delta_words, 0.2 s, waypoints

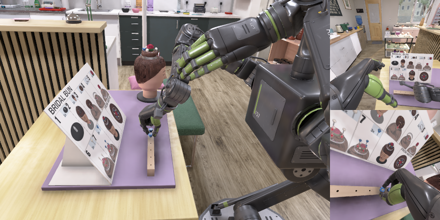R -36 479 711, 7 99 12, -90 1 44, 4, tips 15 34 124, 15 60 126, 7 44 66, -10 42 58, -22 41 53. L 89 146 486, -33 80 51, 90 10 42, 96, tips 15 12 123, 21 -106 124, 4 -106 125, -13 -107 122, -28 -104 102. Base. Camera 1285, 2 47 88, 100 -3 0

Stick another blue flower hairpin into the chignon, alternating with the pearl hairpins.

R right 1 up 17 close 4t501507498i501493498m500501499r500500500l500500500 L right 0 tipaway 0 B500500500
